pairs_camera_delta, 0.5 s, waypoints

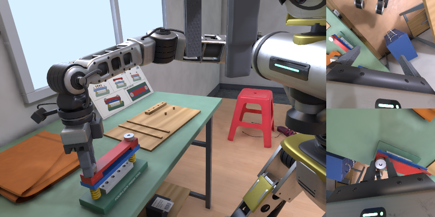R -170 134 518, 7 92 38, -14 -37 92, 28. L 53 -62 251, 7 92 38, 20 36 -91, 110. Base. Camera 424, -7 -92 -38

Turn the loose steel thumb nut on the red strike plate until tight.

R: position x=+0 y=+0 z=+0 rotation rx=+3.9 ry=+53.7 rz=+22.1 grip=-8 | L: position x=+0 y=+0 z=+0 | base forward=+0 left=+0 turn_left=+0.0
